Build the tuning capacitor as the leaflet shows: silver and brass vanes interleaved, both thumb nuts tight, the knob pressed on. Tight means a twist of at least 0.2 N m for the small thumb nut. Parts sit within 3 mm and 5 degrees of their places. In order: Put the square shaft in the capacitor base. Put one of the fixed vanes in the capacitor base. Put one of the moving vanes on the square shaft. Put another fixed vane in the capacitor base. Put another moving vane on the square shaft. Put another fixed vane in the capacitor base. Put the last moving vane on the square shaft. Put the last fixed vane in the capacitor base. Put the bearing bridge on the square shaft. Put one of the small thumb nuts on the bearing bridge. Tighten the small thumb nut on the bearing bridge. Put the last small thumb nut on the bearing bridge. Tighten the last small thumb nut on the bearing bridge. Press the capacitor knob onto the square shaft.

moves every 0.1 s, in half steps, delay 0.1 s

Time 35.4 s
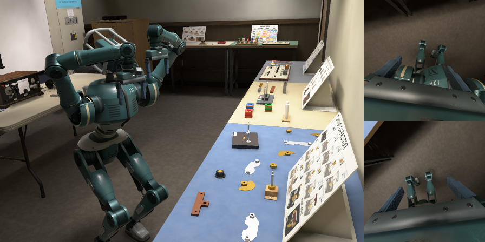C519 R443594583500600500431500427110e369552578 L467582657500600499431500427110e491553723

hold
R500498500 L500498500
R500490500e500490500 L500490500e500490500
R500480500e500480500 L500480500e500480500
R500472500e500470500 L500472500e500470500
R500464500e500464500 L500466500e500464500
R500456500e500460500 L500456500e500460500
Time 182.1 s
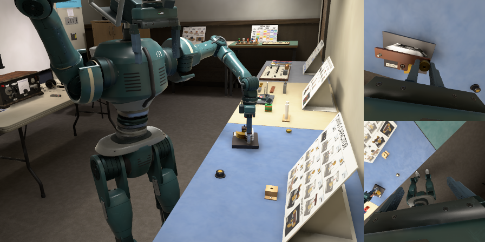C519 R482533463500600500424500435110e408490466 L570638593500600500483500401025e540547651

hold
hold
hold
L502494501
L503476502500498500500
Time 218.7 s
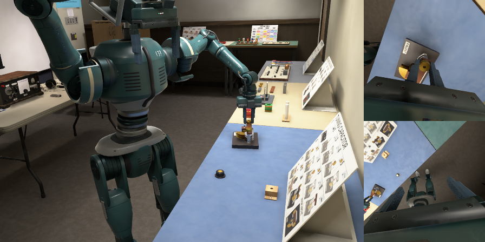C519 R482533463500600500424500435110e408490466 L575637620500600500599500484025e527540658

L499506502501574498500e500500500
L500506500501568498500
L500506500500558500500
L500506500498532499500
hold
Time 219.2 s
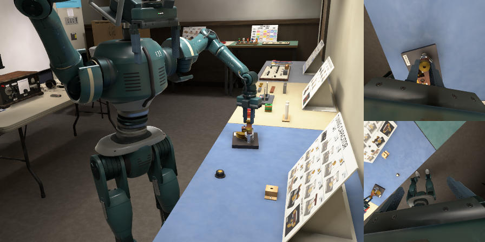C519 R482533462500600500424500435110e408490466 L575637620500600500575500434025e527539657

hold
L500506500500520500500
L500506500498540499500
L500506500498546499500e500504500
L500506500500548497500
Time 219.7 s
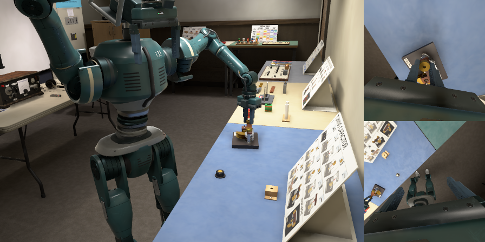C519 R482533462500600500424500435110e408490466 L575637620500600500554500416025e527539657

L500506500500548497500
L500506500500546500500
L500506500500528500500
hold
hold
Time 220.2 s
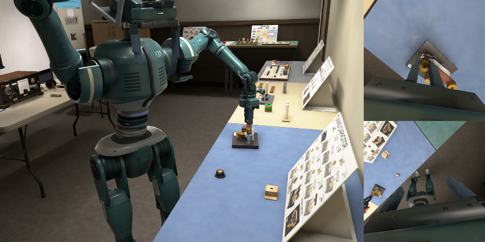C519 R482533463500600500424500435110e408490466 L575637620500600500531500405025e528538657

L500500500500500500500
hold
hold
hold
L500500500500500500516
hold
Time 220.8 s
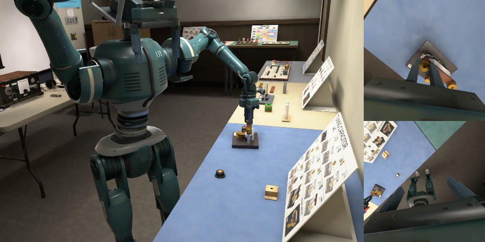C519 R482533463500600500424500435110e408490466 L575637620500600500531500405035e527538657

hold
hold
hold
L500486497
L496470492500502500511
L480470463
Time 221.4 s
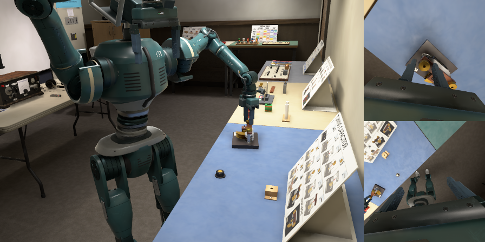C519 R482533463500600500424500435110e408490466 L574635619500600500531500405041e526537657

L463484429
L455494408e531510488
L452502403e541524485
L450508402
L451512405499502502500
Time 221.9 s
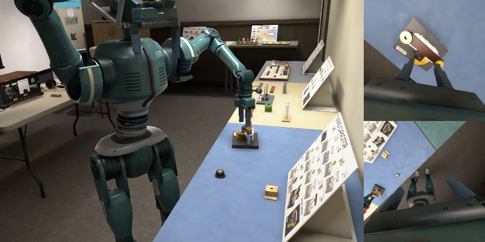C519 R482533463500600500424500435110e408490466 L564632597501600500530500405052e535540653

L450516402
L452520403
L452524406
L452526406
L451526405
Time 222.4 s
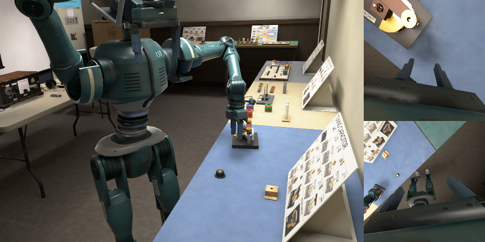C519 R482533463500600500424500435110e408490466 L550639568501600500529500404052e557553635

L452526406e564554391
L453526404
L455524405500500500500
L454524410
L456522414499502502500
